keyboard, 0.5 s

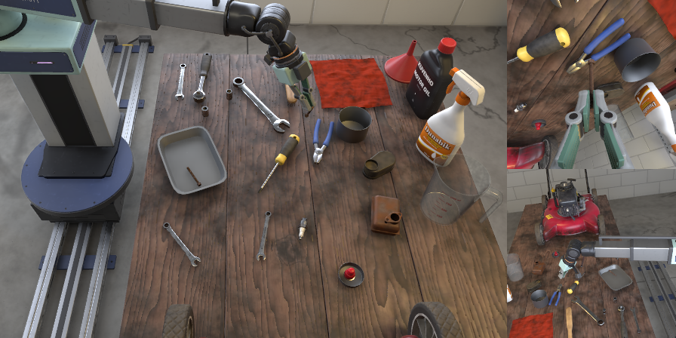R 158 793 795, 44 88 -20, 72 -21 66, 4. Base. Camera 1666, 2 80 59, 100 -2 0

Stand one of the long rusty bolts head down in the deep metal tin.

> d90 f2 w21 k16 q10 l7 x4
